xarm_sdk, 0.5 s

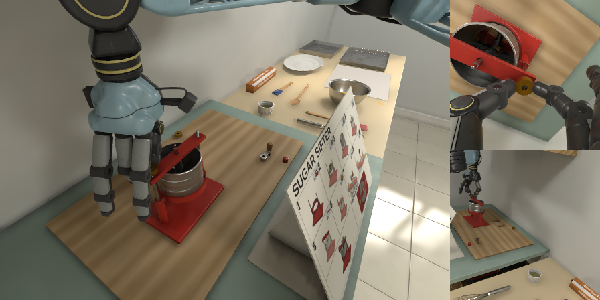R 710 52 212, 0 0 -100, -38 92 0, 22, tips 0 -25 176, 30 95 176, 0 20 178, -30 95 176. Camera 432 249 510, 38 -67 -64, -87 -50 1
arm.set_servo_cartesian([709.8, 51.7, 211.6, -179.9, 0.2, -157.5])
arm.set_gripper_position(120)
arm.move_thumb(0.0, -24.7, 175.8)
arm.move_index(30.3, 95.2, 176.3)
arm.move_middle(0.0, 20.2, 177.5)
arm.move_ring(-30.3, 94.8, 176.0)

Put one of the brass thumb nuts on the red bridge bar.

arm.set_servo_cartesian([710.1, 51.4, 210.4, -180.3, 0.2, -204.1])
arm.set_gripper_position(38)
arm.move_thumb(0.0, -14.3, 172.5)
arm.move_index(30.3, 94.8, 176.4)
arm.move_middle(0.0, 3.2, 171.5)
arm.move_ring(-30.3, 94.9, 175.9)
